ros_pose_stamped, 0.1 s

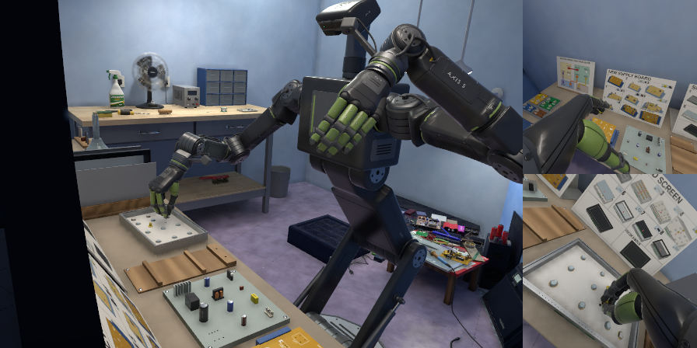R 509 -240 46, 0 0 -100, 98 18 0, 0, tips 15 39 124, 24 52 126, 6 52 125, -10 41 61, -22 40 56. L 438 329 388, 35 -42 -84, -76 -65 1, 96, tips 15 12 123, 21 -106 124, 4 -106 125, -13 -107 122, -28 -104 102. Base. Camera 919 828 513, -55 -78 -29, -82 56 5
right_pose: {position: {x: 0.5093, y: -0.2403, z: 0.0455}, orientation: {x: -0.641, y: -0.767, z: -0.002, w: 0.001}}
right_gripper: {position: 0.0000}
right_thumb: {thumb_x: 0.0150, thumb_y: 0.0391, thumb_z: 0.1240}
right_index: {index_x: 0.0242, index_y: 0.0521, index_z: 0.1257}
right_middle: {middle_x: 0.0063, middle_y: 0.0519, middle_z: 0.1252}
right_ring: {ring_x: -0.0096, ring_y: 0.0406, ring_z: 0.0613}
right_little: {little_x: -0.0215, little_y: 0.0398, little_z: 0.0557}
left_pose: {position: {x: 0.4379, y: 0.3288, z: 0.3876}, orientation: {x: 0.871, y: -0.398, z: 0.260, w: 0.122}}
left_gripper: {position: 0.0960}
left_thumb: {thumb_x: 0.0150, thumb_y: 0.0120, thumb_z: 0.1231}
left_index: {index_x: 0.0211, index_y: -0.1057, index_z: 0.1242}
left_middle: {middle_x: 0.0040, middle_y: -0.1062, middle_z: 0.1253}
left_ring: {ring_x: -0.0125, ring_y: -0.1069, ring_z: 0.1215}
left_little: {little_x: -0.0281, little_y: -0.1044, little_z: 0.1022}
base: {forward: 0.0000, left: 0.0000, turn_left: 0.000}

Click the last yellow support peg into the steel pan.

right_pose: {position: {x: 0.5101, y: -0.2399, z: 0.0396}, orientation: {x: -0.641, y: -0.767, z: -0.002, w: 0.001}}
right_gripper: {position: 0.0001}
right_thumb: {thumb_x: 0.0159, thumb_y: 0.0430, thumb_z: 0.1229}
right_index: {index_x: 0.0232, index_y: 0.0491, index_z: 0.1246}
right_middle: {middle_x: 0.0063, middle_y: 0.0506, middle_z: 0.1246}
right_ring: {ring_x: -0.0097, ring_y: 0.0406, ring_z: 0.0619}
right_little: {little_x: -0.0213, little_y: 0.0399, little_z: 0.0557}
